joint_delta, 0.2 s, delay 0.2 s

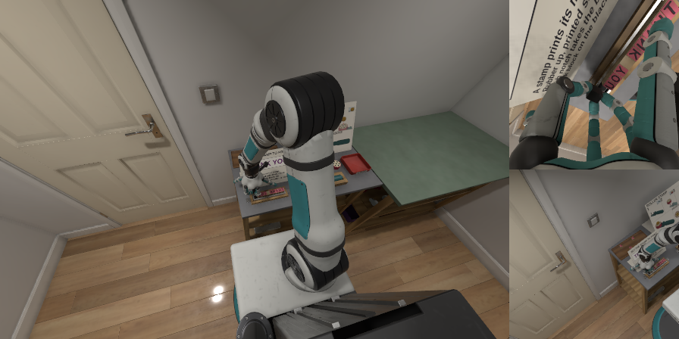R joints -13 23 130 -10 27 -138, 445 71 61, 1 -8 -100, -94 35 -4, 22, tips 0 -18 146, 105 -34 136, 11 15 146, -11 15 146, -106 -34 135. Torso joints 640. Base. Camera 15 170 818, 59 -14 -80, -23 -97 0

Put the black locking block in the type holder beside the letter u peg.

R482481574375395636496t500502499i503499497m499498499r501498499l500500500
